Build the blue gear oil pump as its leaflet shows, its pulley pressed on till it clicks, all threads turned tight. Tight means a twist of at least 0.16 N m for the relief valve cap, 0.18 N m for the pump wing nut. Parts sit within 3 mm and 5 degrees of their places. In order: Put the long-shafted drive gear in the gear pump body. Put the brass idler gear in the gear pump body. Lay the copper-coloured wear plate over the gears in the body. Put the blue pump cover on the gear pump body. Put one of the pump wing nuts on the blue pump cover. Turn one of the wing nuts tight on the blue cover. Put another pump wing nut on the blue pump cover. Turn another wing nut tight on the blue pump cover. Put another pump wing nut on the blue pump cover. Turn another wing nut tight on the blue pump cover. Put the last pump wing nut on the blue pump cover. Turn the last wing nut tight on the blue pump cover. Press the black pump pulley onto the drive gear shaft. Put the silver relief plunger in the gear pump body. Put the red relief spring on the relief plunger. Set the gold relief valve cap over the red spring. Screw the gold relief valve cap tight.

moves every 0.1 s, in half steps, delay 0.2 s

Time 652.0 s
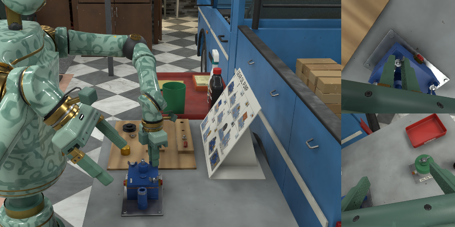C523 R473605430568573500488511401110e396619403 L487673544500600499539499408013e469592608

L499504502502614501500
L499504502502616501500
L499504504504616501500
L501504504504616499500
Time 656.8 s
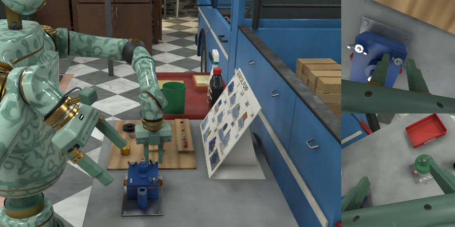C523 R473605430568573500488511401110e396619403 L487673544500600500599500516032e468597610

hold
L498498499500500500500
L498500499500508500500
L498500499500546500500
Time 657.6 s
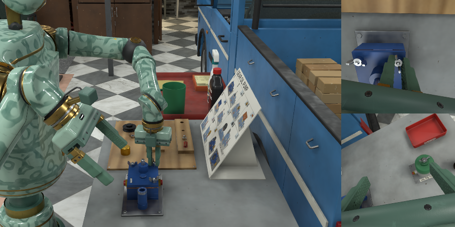C523 R474605430568573500488511401110e396619403 L487673544500600500596500473013e468595609

L499500502503612499500
L499500502504612499500
L499500502504612499500
L499500502504612501500
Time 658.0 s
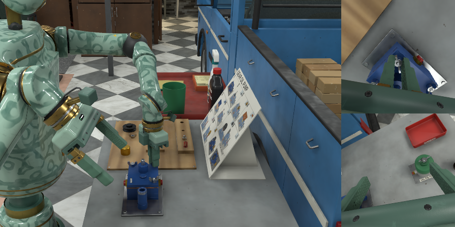C523 R474605430568573500488511401110e396619403 L487674544500600499544499410013e469591608

L499500502504612501500
L499500502502612501500
L499500502502612501500
L499500502502612501500
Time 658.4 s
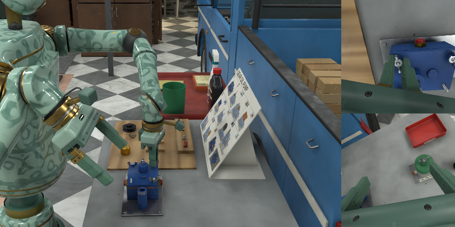C523 R473605430568573500488511401110e396619403 L487674543500600500464500407013e470586606

L499500502504612499500
L499500502504612499500
L499500502504612501500
L501500503502612501500
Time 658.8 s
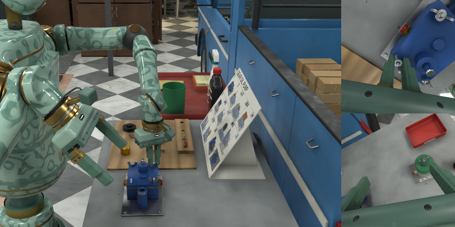C523 R474605430568573500488511401110e396619403 L487674543500600499407500464013e470583604

L501500503502612501500
L501500503504612501500
L501500503504612499500
L501500503503612499500
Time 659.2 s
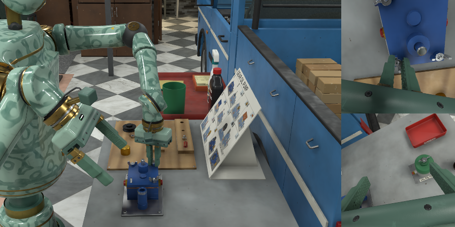C523 R473605430568573500488511401110e396619403 L487674543500600499410500545013e470580602

L501500503502604501500
L501498503502566501500
L501498503503524499500
L501498503503504499500
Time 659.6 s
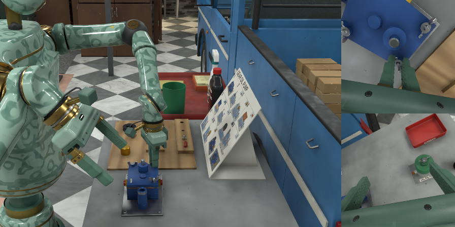C523 R473605430568573500488511401110e396619403 L487674543500600499467501594013e470578601

hold
hold
L501498503500498500519
L501496504500492500500
L501482503501460498500
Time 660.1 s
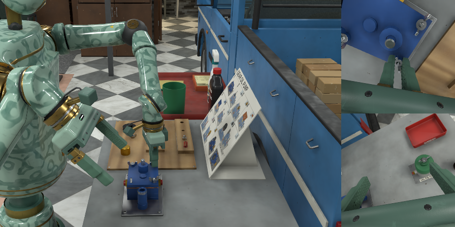C523 R474605430568573500488511401110e396619403 L487674543500600500471500596013e470578600

L500468500501424498500
L498472499498398499500
L500486500498386499500
L500498500498380499500
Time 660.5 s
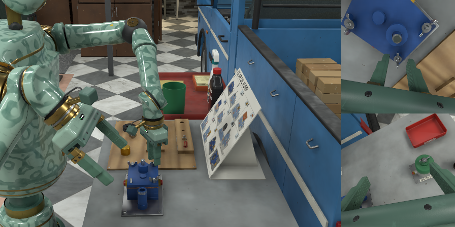C523 R474605430568573500488511401110e396619403 L487670544500600500445500584032e469576602

L500500500498380499500e500506506
L498500499497380497500
L500498500499380497500
L500500500498378499500
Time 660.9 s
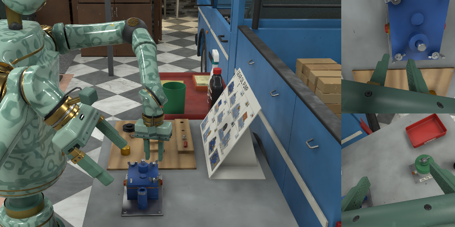C523 R474605430568573500488511401110e396619403 L487669544499600500401499512032e469577603

L500500500498378499500
L497500501499380497500
L498498499499380497500
L498500499498380499500
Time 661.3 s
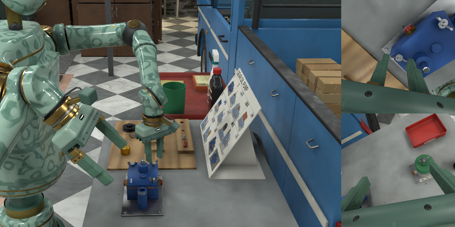C523 R474605430568573500488511401110e396619403 L487669544500600500429500430032e470580605

L500500500496380499500
L500500500499380497500e499514508
L498500499499380497500
L498498499498380499500
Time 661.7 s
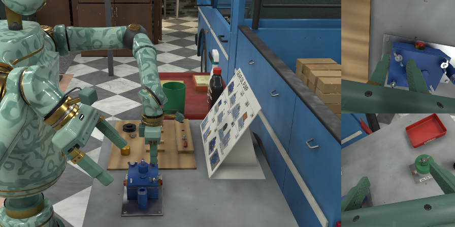C523 R474605430568573500488511401110e396619403 L487669544500600500509500400032e469583607

L497502501498388499500
L499518502498430499500
L500530500500474500500
L500524500
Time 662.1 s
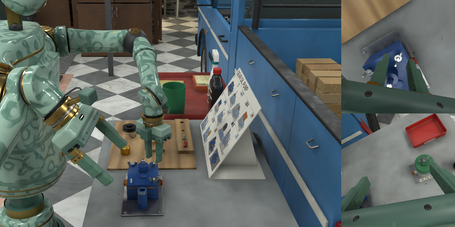C523 R474605430568573500488511401110e396619403 L487669544500600500582500443032e469588608

L498512499500500500468
hold
L500500500
hold
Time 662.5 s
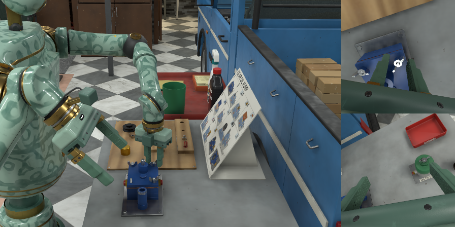C523 R474605430568573500488511401110e396619403 L487674544500600500588501453024e469591608

L499500502500510500500
L499500502500550500500
L499500502502594501500
L499500502502616501500
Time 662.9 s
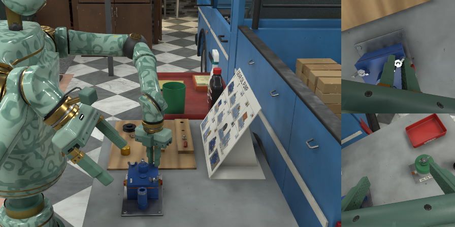C523 R474605430568573500488511401110e396619403 L487674544500600500587500451013e469591608

L499500502502622501500
L499500502504620501500e502474488
L499500502504620499500
L499500502504620499500
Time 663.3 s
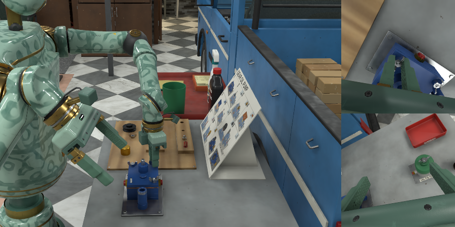C523 R474605430568573500488511401110e396619403 L487674544500600499528499404013e470588606

L499500504504620501500
L499500504504620501500
L501500504504622501500
L501500504504622501500
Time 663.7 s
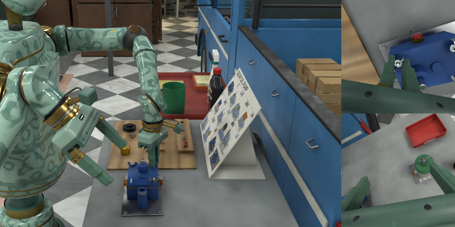C523 R474605430568573500488511401110e396619403 L487674543500600500443500418013e470583604

L501500504504620501500
L501500504504620501500
L501500504503620499500
L501500504503620499500
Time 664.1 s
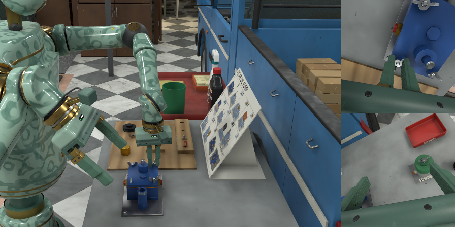C523 R473605430568573500488511401110e396619403 L487674543500600499400500494013e470580602

L503500505504620501500
L503498505504620501500
L503498505504620499500
L503498505504620499500
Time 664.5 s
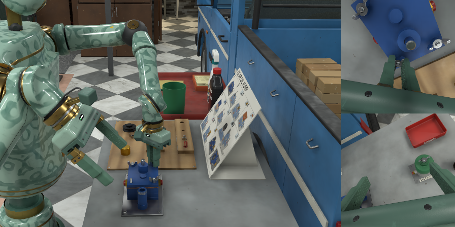C523 R473605430568573500488511401110e396619403 L487674543500600499432500574013e470578601

L503498505504614499519
L503498505502572501500
L501498503502526501500
hold
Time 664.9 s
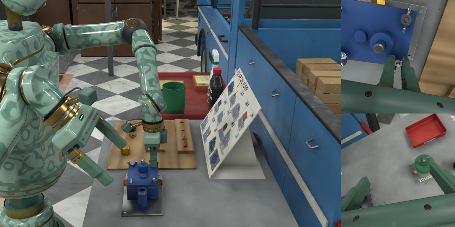C523 R473605430568573500488511401110e396619403 L487674544500600500513500599021e470576599

L498496499501494498500
L500482500499460497500
L500470500498424499500
L500474500498400499500
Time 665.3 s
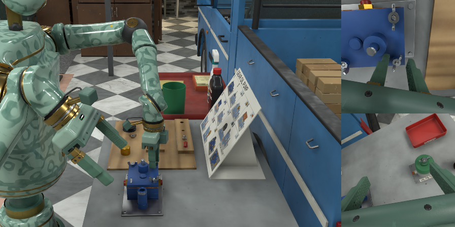C523 R474605430568573500488511401110e396619403 L487674544500600500523500597032e470576599

L500486500498388499500
L500496500498384499500e500500500
L497500501498382499500
L498500499498384499500
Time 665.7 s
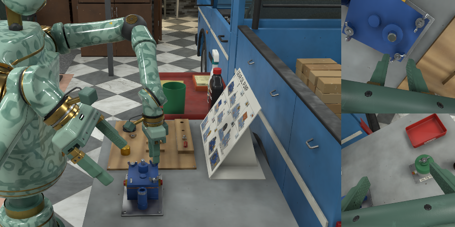C523 R474605430568573500488511401110e396619403 L487669544500600500457500590032e469574601

L498500499498384499500
L500500500497384497500
L500500500499384497500
L500498500498384499500
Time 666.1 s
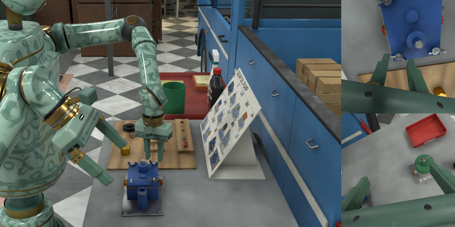C523 R474605430568573500488511401110e396619403 L487669544499600500403499526032e469575602

L500498500498384499500
L497500501499382497500
L497500501499382497500
L498500499497384497500
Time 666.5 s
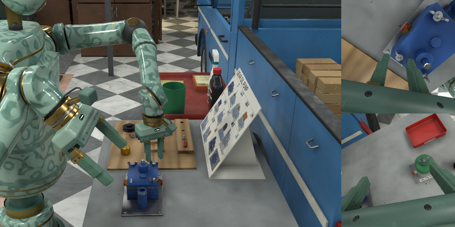C523 R474605430568573500488511401110e396619403 L487669544500600500418500443032e470577603

L500500500496384499500
L500500500498384499500e501512504
L500500500498384499500
L498500499498384499500
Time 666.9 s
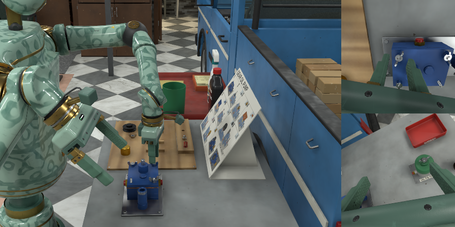C523 R474605430568573500488511401110e396619403 L487669544500600500490500400032e470581605

L498498499498382499500
L498498499498382499500
L497500501498384499500
L500500500499384497500
